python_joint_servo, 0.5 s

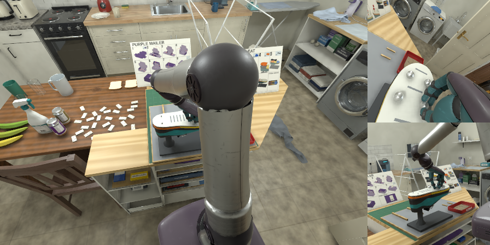R joints -5 22 2 100 -34 79 131, 463 -60 231, 1 0 -100, -35 -94 0, 10, tips 15 33 124, 24 58 125, 6 57 125, -10 43 56, -22 42 51. Torso joints 767. Base. Camera 15 130 770, 62 -21 -76, -31 -95 0
arm.servo_j([-0.092, 0.389, 0.035, 1.749, -0.591, 1.371, 2.288])
arm.gripper.move(0.010)
arm.move_thumb(0.015, 0.033, 0.124)
arm.move_index(0.024, 0.058, 0.125)
arm.move_middle(0.006, 0.057, 0.125)
arm.move_ring(-0.010, 0.043, 0.056)
arm.move_little(-0.022, 0.042, 0.051)
torso.move(0.767)
base.move(0.000, 0.000, 0.000)

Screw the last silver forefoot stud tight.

arm.servo_j([-0.034, 0.573, -0.060, 1.470, -0.202, 1.702, 2.791])
arm.gripper.move(0.000)
arm.move_thumb(0.018, 0.044, 0.121)
arm.move_index(0.023, 0.052, 0.124)
arm.move_middle(0.006, 0.055, 0.124)
arm.move_little(-0.021, 0.041, 0.051)
